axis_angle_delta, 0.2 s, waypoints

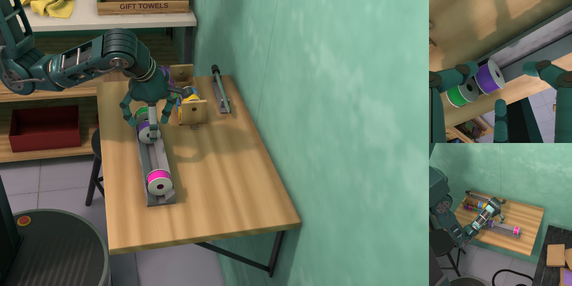R 424 -30 920, 0 0 -100, -71 -71 0, 69, tips 0 -43 152, 37 21 152, -38 22 152. Base. Camera 550 -903 1610, 3 77 -64, 100 3 8

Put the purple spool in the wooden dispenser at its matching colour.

position: 0.0 0.0 -1.5; gripper: 6.1; thumb: 0.0 0.4 0.0; index: -0.6 -0.3 -0.1; middle: 0.6 -0.3 0.0
base: 0.0 0.0 0.0
